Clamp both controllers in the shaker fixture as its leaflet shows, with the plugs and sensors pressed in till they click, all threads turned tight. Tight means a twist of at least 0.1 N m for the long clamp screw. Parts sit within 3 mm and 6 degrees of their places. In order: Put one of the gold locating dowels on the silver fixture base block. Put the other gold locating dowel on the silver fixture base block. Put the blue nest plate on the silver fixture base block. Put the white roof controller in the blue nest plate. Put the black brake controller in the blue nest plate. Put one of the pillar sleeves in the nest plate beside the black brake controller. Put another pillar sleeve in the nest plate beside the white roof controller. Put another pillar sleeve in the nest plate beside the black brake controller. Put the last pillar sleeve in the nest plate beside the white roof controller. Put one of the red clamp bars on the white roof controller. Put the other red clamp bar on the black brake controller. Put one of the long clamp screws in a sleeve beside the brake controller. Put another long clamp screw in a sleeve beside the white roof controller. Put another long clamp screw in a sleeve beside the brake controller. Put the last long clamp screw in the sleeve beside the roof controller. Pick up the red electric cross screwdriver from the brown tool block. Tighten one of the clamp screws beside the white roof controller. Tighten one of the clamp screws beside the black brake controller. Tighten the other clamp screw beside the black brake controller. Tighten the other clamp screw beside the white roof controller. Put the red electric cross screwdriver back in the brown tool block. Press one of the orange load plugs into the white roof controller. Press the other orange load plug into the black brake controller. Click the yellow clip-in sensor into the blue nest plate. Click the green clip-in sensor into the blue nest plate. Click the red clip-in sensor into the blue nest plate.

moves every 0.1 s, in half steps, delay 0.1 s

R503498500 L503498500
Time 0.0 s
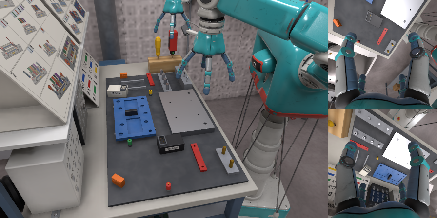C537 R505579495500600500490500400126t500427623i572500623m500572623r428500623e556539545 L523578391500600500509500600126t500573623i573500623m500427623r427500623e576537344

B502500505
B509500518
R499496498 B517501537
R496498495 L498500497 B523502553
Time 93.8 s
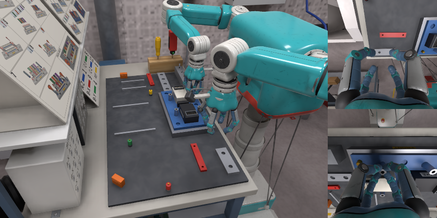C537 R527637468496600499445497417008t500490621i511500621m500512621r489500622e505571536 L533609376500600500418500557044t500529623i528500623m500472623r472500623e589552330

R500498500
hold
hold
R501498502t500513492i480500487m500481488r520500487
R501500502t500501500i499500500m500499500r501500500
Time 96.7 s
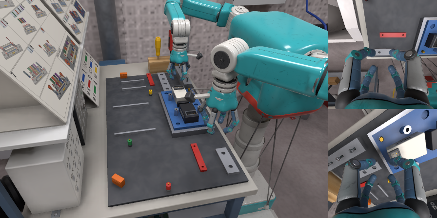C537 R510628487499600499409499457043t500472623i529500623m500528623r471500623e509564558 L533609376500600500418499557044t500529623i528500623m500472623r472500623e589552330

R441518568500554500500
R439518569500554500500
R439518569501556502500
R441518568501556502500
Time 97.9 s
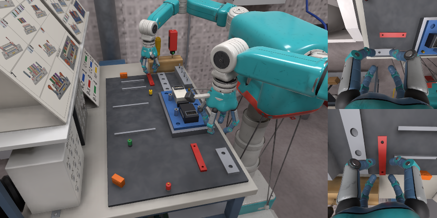C537 R477639524500600499416500554043t500472623i529500623m500528623r471500623e520570581 L533609376500600500418500557044t500529623i528500623m500472623r472500623e589552330

hold
R502516499
R502534499
R502538499
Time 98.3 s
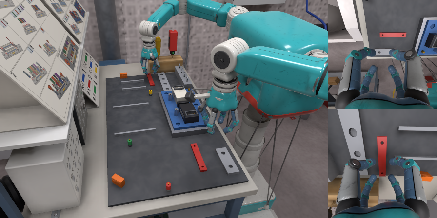C537 R477640524499600500416500554043t500472623i529500623m500528623r471500623e519570581 L533609376500600500418499557044t500529623i528500623m500472623r472500623e589552330

R503536500
R504534499
R503528500
R500514500
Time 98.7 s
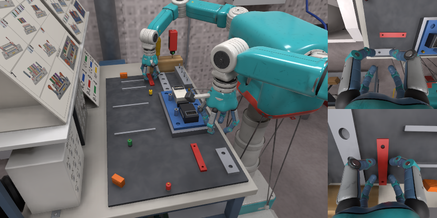C537 R478649523499600500416500554043t500472623i529500623m500528623r471500623e518574580 L533609376500600500418500557044t500529623i528500623m500472623r472500623e589552330

hold
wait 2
Rt500504500i496500500m500496500r504500500
hold
Rt500504500i496500500m500496500r504500500
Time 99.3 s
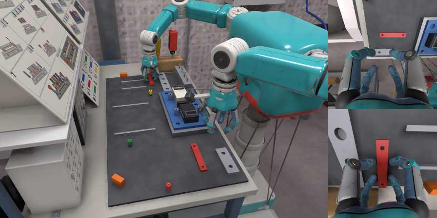C537 R477651523499600500416500554042t500472623i528500623m500528623r472500623e518576580 L533609376500600500418500557044t500529623i528500623m500472623r472500623e589552330

Rt500504500i496500500m500496500r505500500
Rt500501500i499500500m500499500r501500500
Rt500514494i480500491m500480491r520500491
Rt500526485i464500476m500464476r535500476
Rt500531478i459500466m500459465r541500466
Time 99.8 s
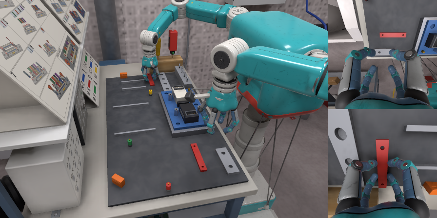C537 R477651523499600500416500554034t500477623i524500623m500524623r476500623e518576580 L533609376500600500418500557044t500529623i528500623m500472623r472500623e589552330

R504486499t500526482i462500470m500462469r538500469
R505464496500502500500t500524483i464500472m500463471r537500471
R513450478500516500500t500523484i465500473m500464473r536500473
R532454449500540500500t500523485i466500475m500465474r535500474
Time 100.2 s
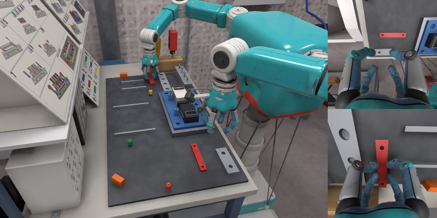C537 R478649523499600500416500554026t500481621i520500622m500521622r479500622e518574580 L533609376500600500418500557044t500529623i528500623m500472623r472500623e589552330

R545462430500556500500e483480470
R548464423500562500500e480476463
R551466421500562500500
R553466419500562500500
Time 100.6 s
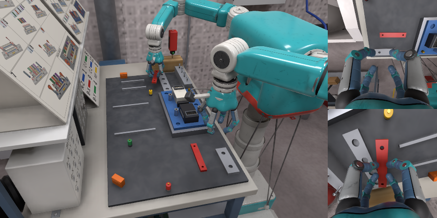C537 R486639509499600500442500581026t500481621i520500622m500521622r479500622e515569574 L533609376500600500418500557044t500529623i528500623m500472623r472500623e589551330

R551464421500564500500
R551464421499564498500
R552466422499564498500
R552466422500564500500
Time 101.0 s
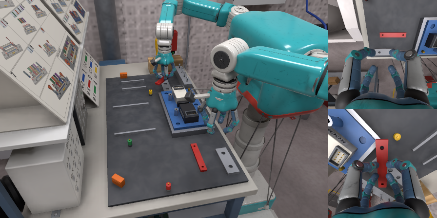C537 R496633494500600500480500598026t500481621i520500622m500521622r479500622e510566562 L533609376500600500418500557044t500529623i528500623m500472623r472500623e589551330

R551464421500564500500e487472425
R550464419500564500500e492468421
R547478429500558500500
R539502442500548500500
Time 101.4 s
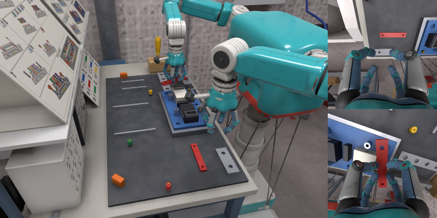C537 R509625474500600500534500594026t500481621i520500622m500521622r479500622e507560546 L533609376500600500418500557044t500529623i528500623m500472623r472500623e589551330

R524522462498532501500 L501496502
R511534485
R504530499
R501514502500500500500
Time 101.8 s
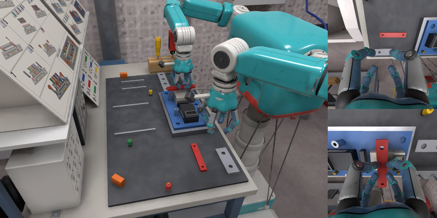C537 R514628465499600500556501583026t500481621i520500622m500521622r479500622e506561536 L533609376500600500418500557044t500529623i528500623m500472623r472500623e589552330

hold
hold
hold
R503500500
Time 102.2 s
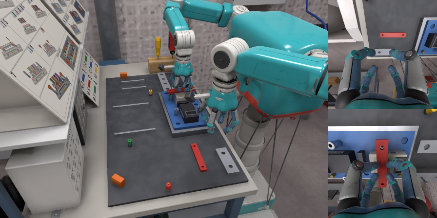C537 R514631465499600500556501583026t500481621i520500622m500521622r479500622e506563536 L533609376500600500418499557044t500529623i528500623m500472623r472500623e589551330

R503504500500502500500
R503508500
R501508502
R501506502
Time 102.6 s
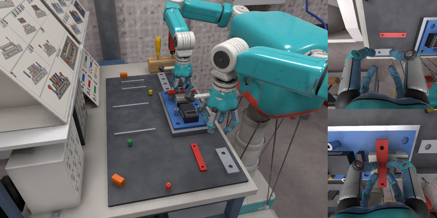C537 R514633465500600500556501583026t500481621i520500622m500521622r479500622e506563536 L533609376500600500418500557044t500529623i528500623m500472623r472500623e589552330

R503504500
hold
hold
hold
Rt500520488i469500479m500468478r532500478 L499510506500516500500
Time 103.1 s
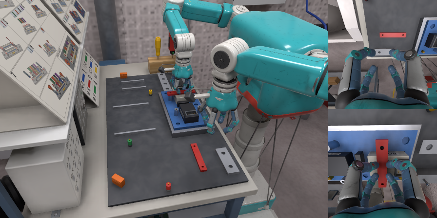C537 R514634465500600500556501583026t500481621i520500622m500521622r479500622e506564536 L533609376500600500418500557044t500529623i528500623m500472623r472500623e589552330

Rt500509495i482500490m500482490r518500490 L494522509500536500500
R500498500t500495501i501500500m500501500r500500499 L492532513500552500500
Rt500490502i508500501m500508501r492500501 L492540516498560501500
Rt500489503i510500502m500509502r491500502 L490544517498566501500e474514504
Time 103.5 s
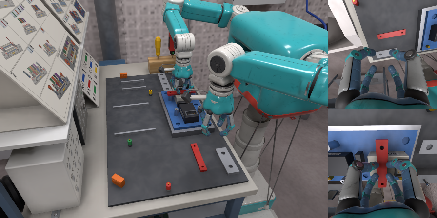C537 R514634465500600500556501583026t500481621i520500622m500521622r479500622e506564536 L532612377500600501429500571044t500529623i528500623m500472623r472500623e586554330

Rt500490502i511500502m500510501r490500502 L489544518500568500500
Rt500497501i504500501m500504501r496500501 L487544517500568500500
R503492500t500501500m500501500 L489546515500568500500
R502472503i499500500m500499500r501500500 L490544517501566502500
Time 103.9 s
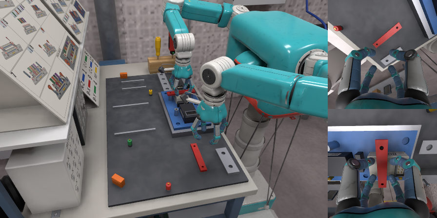C537 R514634465500600500556501583047t500469623i530500623m500530623r470500623e506564536 L529624382500600500480500598044t500529623i528500623m500472623r472500623e580558332

R498454511i499500500 L490544517501566502500
R492454540 L490542517500566500500e473520510
R488462568 L492540516498562501500e474516512
R485468585 L491530514498550501500
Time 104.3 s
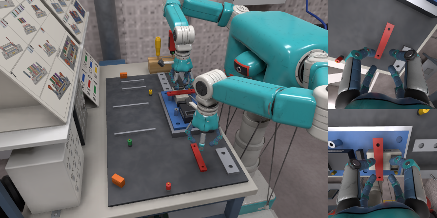C537 R513627469499600500556501583045t500471623i529500623m500529623r471500623e507560541 L527635385500600500530499595044t500529623i528500623m500472623r472500623e574563333

R485470588 L495520511500536500500
R485470588 L501510504501518502500
R482468587 L501502502
R483468589e542480581 L500498500500500500500
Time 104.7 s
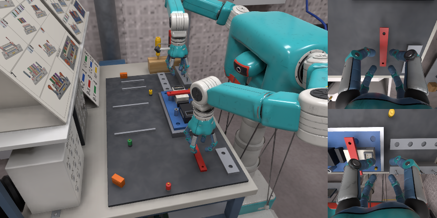C537 R510621486499600499556501583045t500471623i529500623m500529623r471500623e512557561 L525640387500600500555500583044t500529623i528500623m500472623r472500623e571566334

R483470589e547482577
R484468586 L503496500
R484468586
R485470585
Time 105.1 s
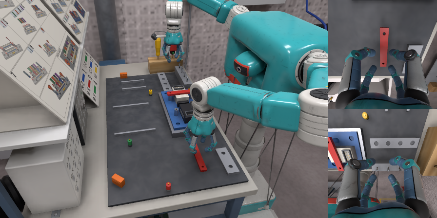C537 R505614508499600499556501583045t500471623i529500623m500529623r471500623e522554579 L525640387500600500556500583044t500529623i528500623m500472623r472500623e570566335

R485472578
R489478563
R493484545
R497490522
